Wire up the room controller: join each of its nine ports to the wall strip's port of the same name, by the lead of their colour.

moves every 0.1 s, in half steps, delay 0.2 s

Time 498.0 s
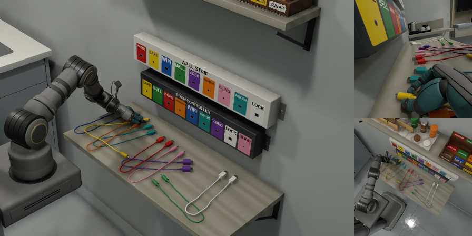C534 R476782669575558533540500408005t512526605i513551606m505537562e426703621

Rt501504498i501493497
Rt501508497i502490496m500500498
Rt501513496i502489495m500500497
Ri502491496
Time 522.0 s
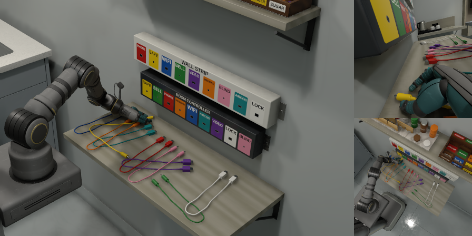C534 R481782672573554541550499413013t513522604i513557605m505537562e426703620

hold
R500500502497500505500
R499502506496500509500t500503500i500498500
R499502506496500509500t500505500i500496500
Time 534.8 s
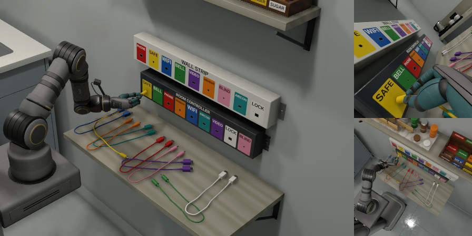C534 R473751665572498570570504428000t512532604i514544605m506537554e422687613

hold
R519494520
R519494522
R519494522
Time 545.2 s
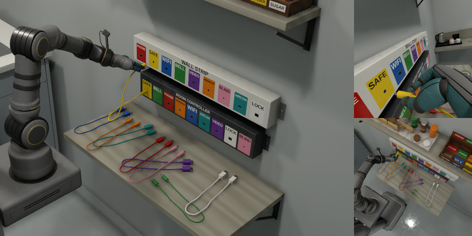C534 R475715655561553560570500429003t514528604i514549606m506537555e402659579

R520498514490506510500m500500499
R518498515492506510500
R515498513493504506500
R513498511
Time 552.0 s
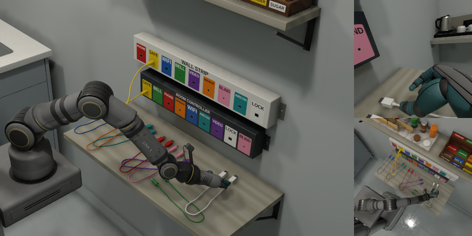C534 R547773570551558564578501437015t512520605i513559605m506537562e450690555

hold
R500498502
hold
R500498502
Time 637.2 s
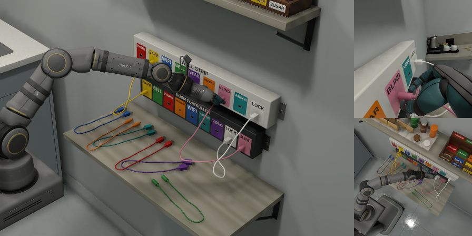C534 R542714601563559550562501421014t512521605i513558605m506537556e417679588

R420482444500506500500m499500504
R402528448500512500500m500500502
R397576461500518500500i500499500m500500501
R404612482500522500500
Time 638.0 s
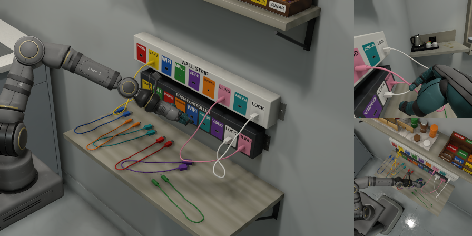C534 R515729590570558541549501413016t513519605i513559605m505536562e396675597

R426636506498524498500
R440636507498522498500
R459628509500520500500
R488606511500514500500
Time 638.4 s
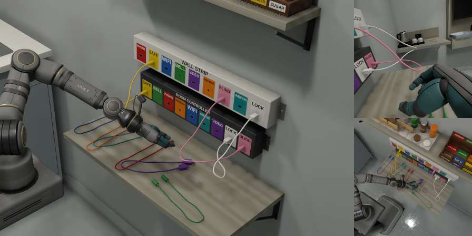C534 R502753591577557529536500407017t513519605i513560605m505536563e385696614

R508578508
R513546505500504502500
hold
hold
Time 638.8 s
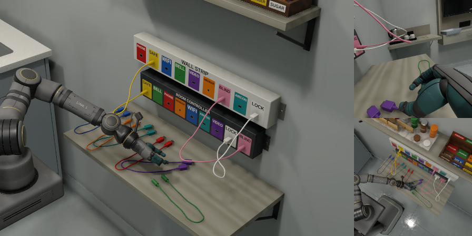C534 R499771593579557523528499404017t513519605i513560605m505536563e382716619

hold
hold
R511502502
R524506505500498500500
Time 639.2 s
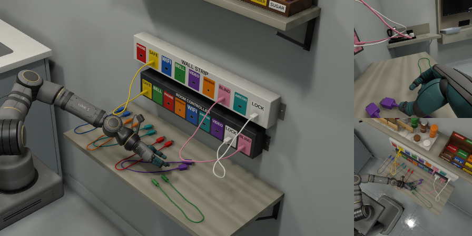C534 R500772593579557523528500404017t513519605i513560605m505536563e383718619

R541514511
R553520515500496500500
R557530516
R550538513
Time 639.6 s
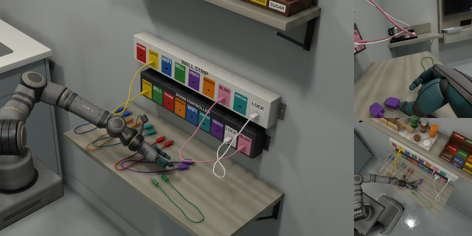C534 R504774594579557523528500404017t513519605i513560605m505536563e386719619

R535540509
R519534504
R506522501
R502510500
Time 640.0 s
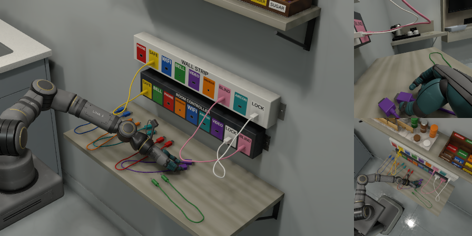C534 R512780597578557524529500404017t513519605i513560605m505536563e394726619

hold
Rt499504500i500498500
Rt499506500i500496500
hold
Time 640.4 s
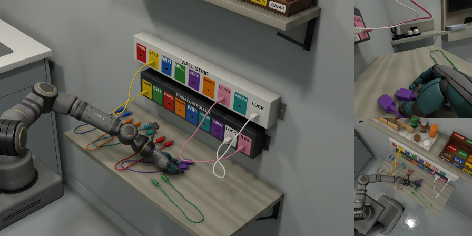C534 R513782597578557524529500404017t514519605i513560605m505536563e395728618

Rt499506500i500495500
Rt499506500i500495500
hold
Rt499502499i500499500
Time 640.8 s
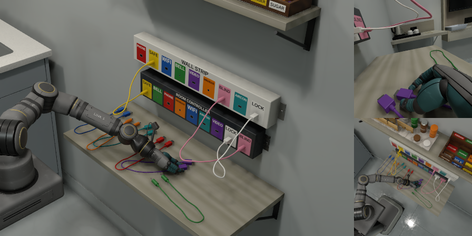C534 R513782597578557524529500404009t514525605i513556605m505536563e395728618

Rt499505498i500495499m500500499
Rt500509497i501491497m500500497
hold
Rt500509497i501491497m500500497
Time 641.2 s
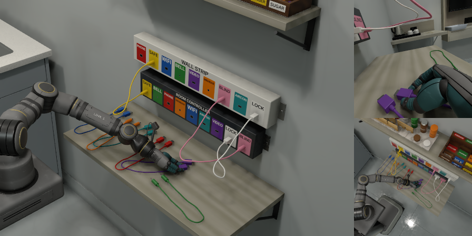C534 R513782597578557524529500404007t514526605i513555606m505536562e395728618

Rt499506499i500495499m500500497
Rt499504499i500496499
Rm500500497
Rt500506498i501494498
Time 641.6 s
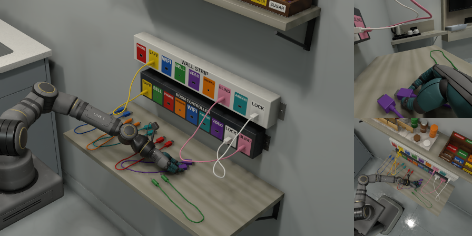C534 R513782597578557524529500404006t514527605i513554605m505536558e395728618

Rt500507498i501493498
Rt500508498i501492498m500501498
Rt500505499i501496499
R502498500m500501500
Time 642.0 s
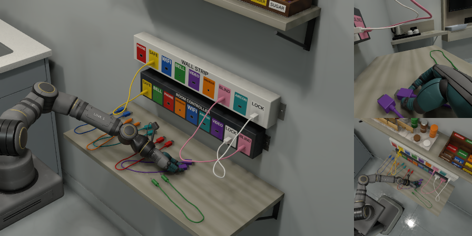C534 R513782597578557524529500404006t514527605i513554605m505536556e395728618

R502482500m500500501
R503460497500496500500i500495499
R506428490500490500500
R508402482500484500500
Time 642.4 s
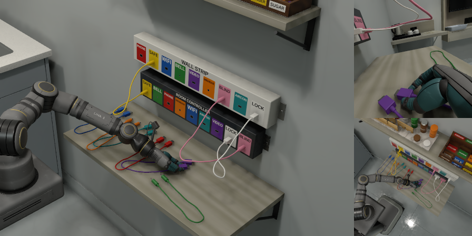C534 R513781597578557524530500404007t514527605i513555605m505537555e395727618

R516386470500472498500
R523386456500460500500
R533398447502448500500
R543414454502444500500e585336356
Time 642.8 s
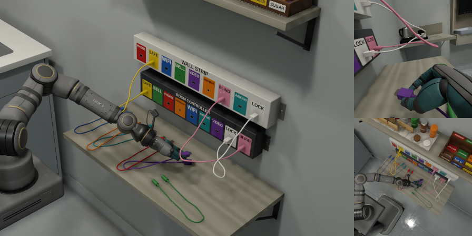C534 R515764594575557533541500409007t514527605i513555605m506537556e397710617

R562436492503452497500t500506498i501494498e576406383
R576462530502466498500t500508498i501493498
R572486549502482498500t500509498i501492498m500500499
R557502545t500510497i501491498m500500498
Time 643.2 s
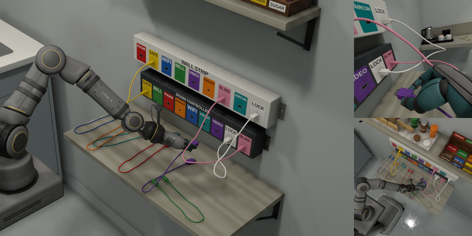C534 R523750589562557555566500425006t514527605i513554605m506537556e411682596

R531506530t500511497i501490498
Rt500507498i501493498
R505502503t500504499i501495499
Rm500500501
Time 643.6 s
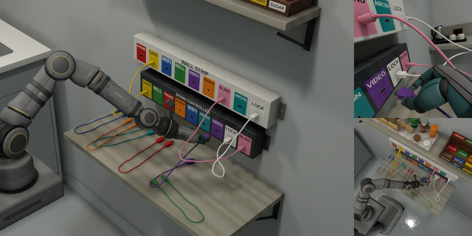C534 R531750597559556558570500429006t513528604i513555605m506537554e418684593

Rm500500502
hold
hold
R508498508497498505500
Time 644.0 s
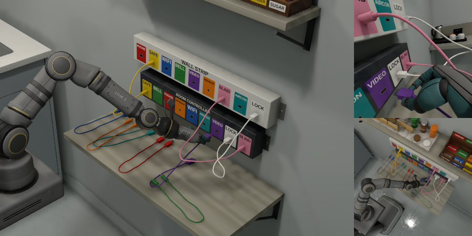C534 R532750597559556558570500429006t513527605i513555605m506537555e418685593

R518498518496498509500
R526496525494498512500
R526496525494498512500
R521496520
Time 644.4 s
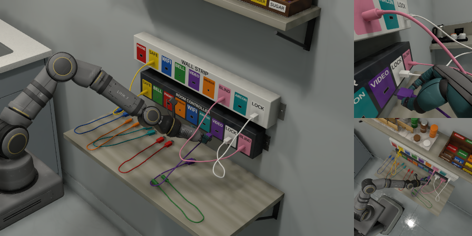C534 R534750599557559557571501429006t513527605i513555605m506537555e419685592

R516496515
R511498512500500502500
R510500510
R508500507
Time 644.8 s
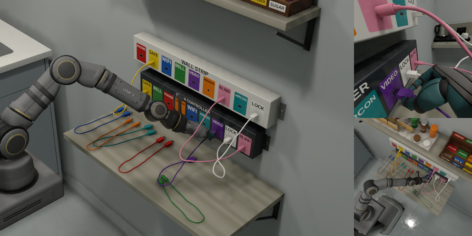C534 R537750602554563557571502430006t513527605i513555605m506537556e422685589

Rt502506498
Rt502507498i501493498
Rt503508498i501492498m500500499
Rt503508498i501491498m500500498
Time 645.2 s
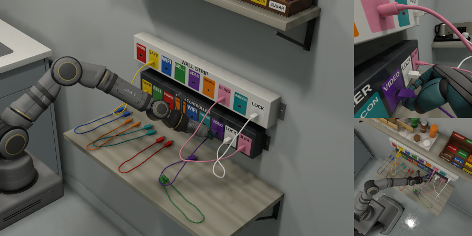C534 R538750603554563556571503429006t512528604i513555605m506537556e423686589

Rt503510497i502489497
R503500505t503511497
R505500505502500498500m500501499
R505504505510500490500
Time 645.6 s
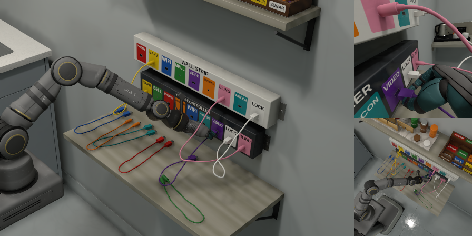C534 R538750603554563556571503430006t512528604i513555605m506537554e423686589

R503506505520500479500
R501508506526500470500
R501506506529502467500e489552554
R501504506529502465500
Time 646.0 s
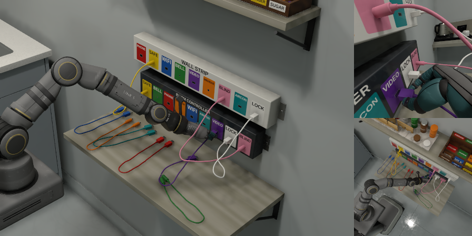C534 R538750603558555560571503429006t512528604i513555605m506538553e423688591

R501502504531500464500
R500504502529500465500
R502504500528502467500
R500504500520502477500
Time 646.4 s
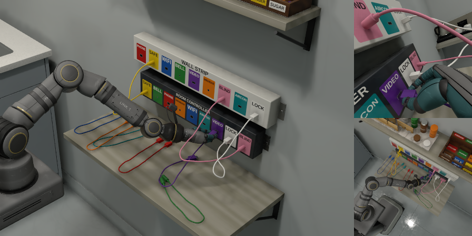C534 R538750603567530568571501429006t513528604i513554605m506538553e422696599

hold
R500498502
hold
hold
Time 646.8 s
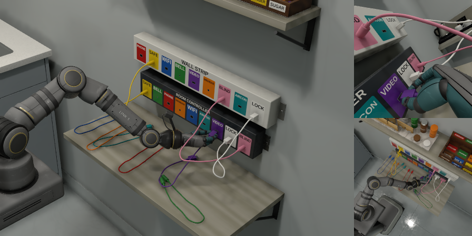C534 R538750603570515569570500429006t513528604i513555605m506538553e423703602

Rt501511497i501489497
R498498498
R495498495
R495498495495502505500
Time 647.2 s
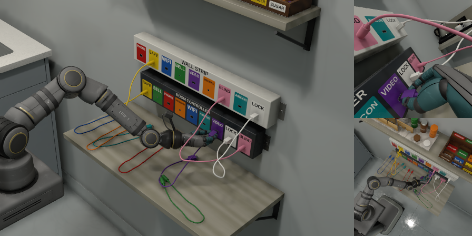C534 R538750603571514569570500429006t512528604i513555605m506538553e423703602

R497496497490504510500t501508498i501491498e489490505
R500494500487506515500t501505499i501494499m500499501
R500492500485506516500m500499502
R500492502485506516500
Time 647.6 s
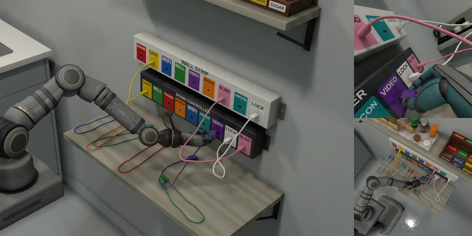C534 R538750603571519568569500428006t512528605i512555606m506538553e422702602

R500494500485506516500m500500502
R500496502
R500496500495502505500
R500498500
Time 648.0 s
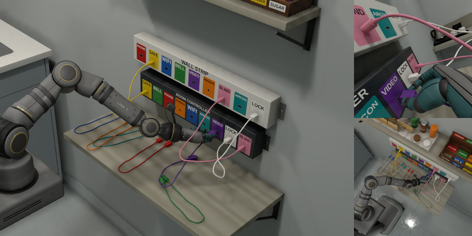C534 R538749603571532563566500425006t512527605i513555606m506537555e419699602

hold
hold
Rt501508498i501492498
R500500500498500502500m500500499
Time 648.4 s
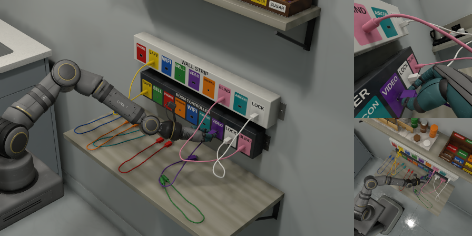C534 R538749603571534562566500425006t512527605i513555606m506537556e419698602

R502500500493500508500
R502498500489498513500
R502496500484498518500
R502496502484498518500
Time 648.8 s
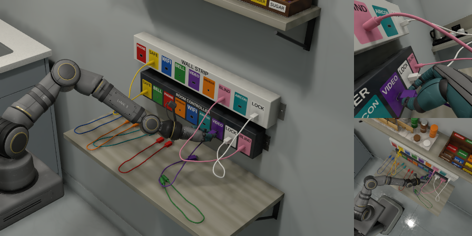C534 R538749603570537561566500425006t513527605i513555606m506537555e419697602

R502496500487500513500
R502498500
hold
hold
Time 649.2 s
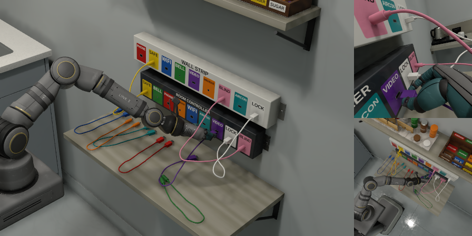C534 R538749603565548558567499426006t513527605i513555606m506537555e419693599

R500498502498500498500
R501498504493502497500
hold
R501498504
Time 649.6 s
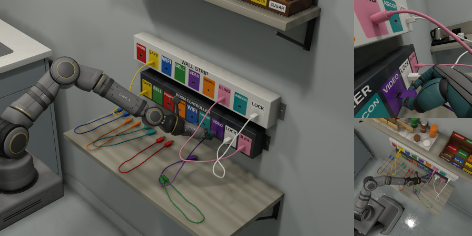C534 R538749603566549557567498425006t513527605i513555606m506537555e419693599

R505498505
R508500508
hold
Rt501510497i502490497m500500499
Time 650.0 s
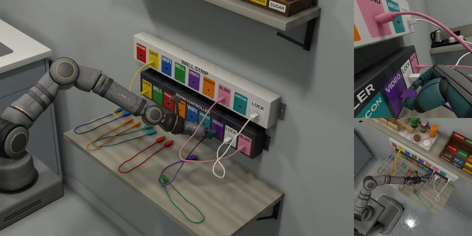C534 R538749604566550556566496425006t512527605i513555606m506537555e419695601

Rt501511496i502488496m500501498
Rt502513496i502487496
Rt502515495i502486495
Rt503518494i503482494
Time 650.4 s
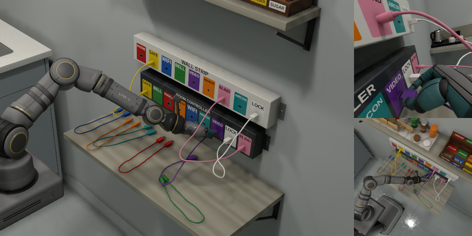C534 R539749604566550555566496425006t512528604i513554605m506538553e419695601

R505502505t503519493i503481493
R508502507
R508502508
R508504510
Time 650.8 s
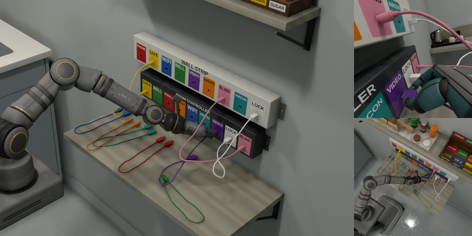C534 R539749604566550555566496425005t512528604i513554605m506538553e419695601

hold
hold
hold
R505502505502500502500
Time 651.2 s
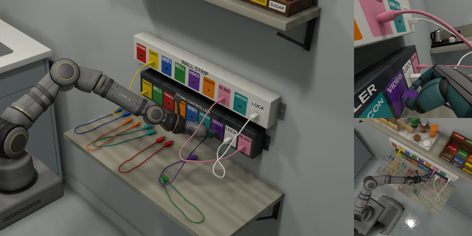C534 R539749604567550555566496425005t511528604i513554605m506538553e419696601

R502502502505500505500t505518494i503482494
R500504500508500508500
R500502500510500510500
R502502502510498508500t503517494i503483494
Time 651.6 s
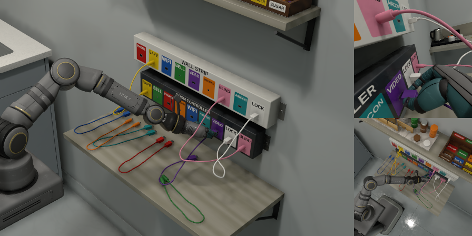C534 R539749604566550556566498424005t512528604i513554605m506538553e419695600

R502500502508498507500
R503500503
R503500505500500500500
R506500507
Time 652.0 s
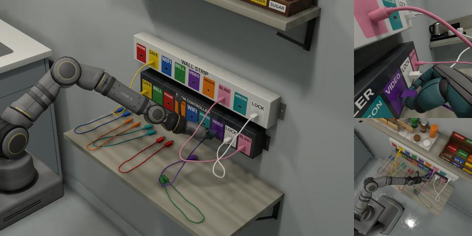C534 R539749604563550559566505425005t513528604i513554605m506538553e421691596

hold
R506502507
R506502507
hold
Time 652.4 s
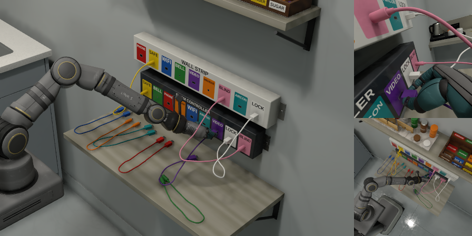C534 R539749604564550559566505425005t512528604i513554605m506538553e421691596

hold
R503502503
R500502502
R498502500
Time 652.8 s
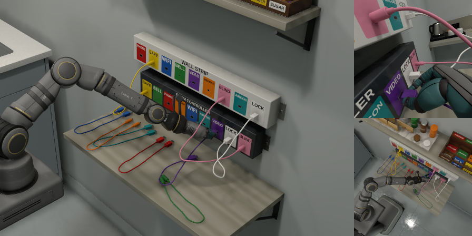C534 R539749604564550558566505425005t512529604i513554605m506538553e421691596

R496502499
hold
hold
R500500500t502511496i502488496
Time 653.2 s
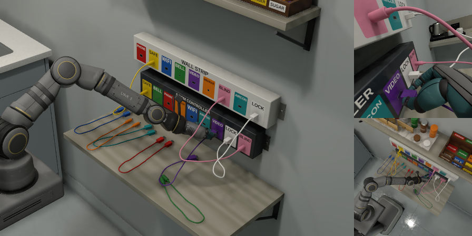C534 R538749604564550559566505425005t513528604i513554605m506538553e421691596

Rt501507498i501492498
hold
hold
R502502500495500495500i501492498
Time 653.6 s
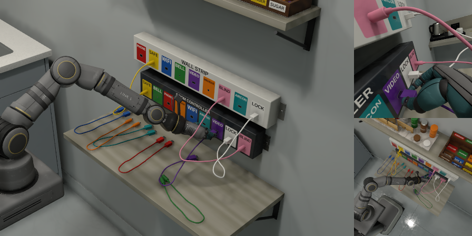C534 R538749604564550559566505425006t513528605i513554605m506538553e421691596

R500502500492500492500
R500500502492500493500
R503498503
R505498503
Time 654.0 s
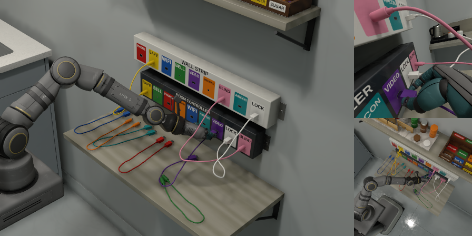C534 R538750604565550557566501425006t513527605i513554605m506538553e420692598

R505500505
R508500507t501510497i502490498
R508500508t501512496i502489497
R508500507t501513496i502487496
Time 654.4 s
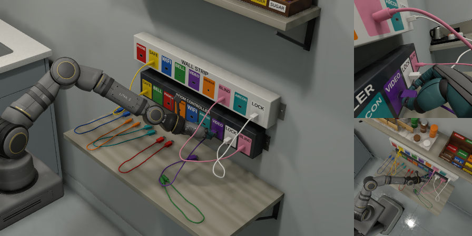C534 R538750604565550557566500425006t513528605i513554605m506538553e420694599

Rt502514495i502485495
Rt503515495i502484495
Rt504516494i503483494
hold
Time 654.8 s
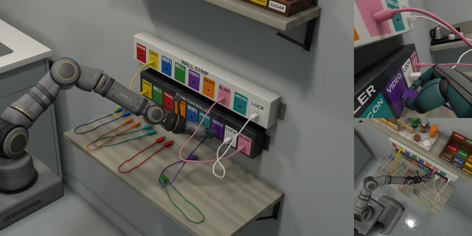C534 R539749604565550557566499425005t511528604i513554605m506538553e420694599

Rt504519493i504480493
R506502507t505528487i506472487
R506502507502500502500t505529486i505471486
R508502510505500503500
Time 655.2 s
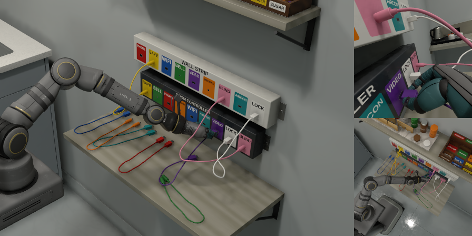C534 R539749604565550557566499425005t512529604i514554605m506538553e420694599

R508502510505500505500
R511502512506498507500
R511502514506498507500
hold
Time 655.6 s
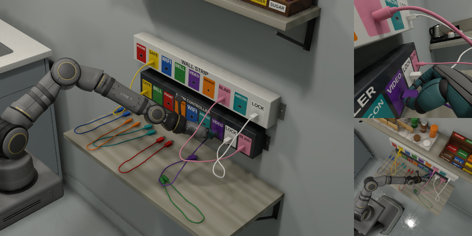C534 R539749605565550557565502424004t510530604i513554605m506538553e421693598

hold
hold
R509502514502500502500t509532483i507466482
R510502516502502502500t509535480i508464479
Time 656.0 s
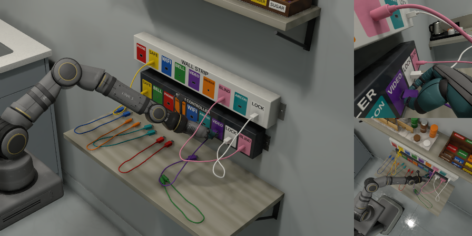C534 R540749605563551559565506424004t510530604i513554605m506538553e422692596

R512500518505504503500t510536479i508463478
R513500522505506503500
R513502524507508505500
R514502526507508505500t509535479
